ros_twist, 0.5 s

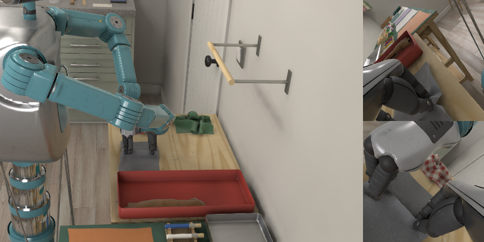R 447 87 29, 0 0 -100, -3 100 0, 0, tips 14 37 125, 17 51 126, 3 49 124. L 351 83 30, 0 0 -100, -3 100 0, 0, tips 12 -36 126, 17 -51 125, 3 -52 126. Base. Camera 240 -1553 1019, 17 87 -46, 99 -15 8

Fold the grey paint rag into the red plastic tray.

right_twist: {linear: {x: 0.005, y: -0.003, z: 0.076}, angular: {x: 0.00, y: 0.00, z: 0.00}}
right_gripper: {position: 0.000}
right_thumb: {thumb_x: 0.000, thumb_y: 0.000, thumb_z: 0.000}
right_index: {index_x: 0.000, index_y: 0.000, index_z: 0.000}
right_middle: {middle_x: 0.000, middle_y: 0.000, middle_z: 0.000}
left_twist: {linear: {x: 0.001, y: 0.000, z: 0.075}, angular: {x: 0.00, y: 0.00, z: 0.00}}
left_gripper: {position: 0.000}
left_thumb: {thumb_x: 0.000, thumb_y: 0.000, thumb_z: 0.000}
left_index: {index_x: 0.000, index_y: 0.000, index_z: 0.000}
left_middle: {middle_x: 0.000, middle_y: 0.000, middle_z: 0.000}
cmd_vel: {linear: {x: 0.000, y: 0.000}, angular: {z: 0.000}}
